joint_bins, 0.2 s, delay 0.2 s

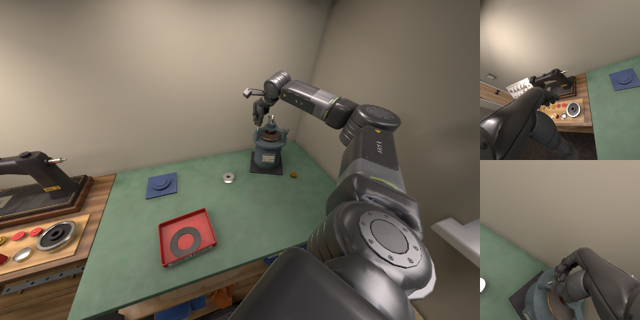R joints 97 78 -90 77 -108 64 -149, 498 -608 279, 0 0 -100, 88 -48 0, 6, tips 14 34 124, 24 55 126, 6 55 125, -10 43 55, -22 42 51. L joints 111 38 -85 95 -103 86 -122, 530 146 418, 0 0 -100, -100 0 0, 96, tips 15 12 123, 21 -106 124, 4 -106 125, -13 -107 122, -28 -104 102. Torso joints 350. Base. Head -44 40. Camera 57 -61 651, 54 -53 -65, -69 -72 1

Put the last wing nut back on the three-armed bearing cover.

127 128 128 127 128 127 128 0 128 128 128 128 128 128 128 128 128 128 128 128 128 128 128 128 128 128 128 128 128 128 255 128 128 128 128 128 128 128 128 128 128 128 128 128 128 128 128 128 128 128 128 128
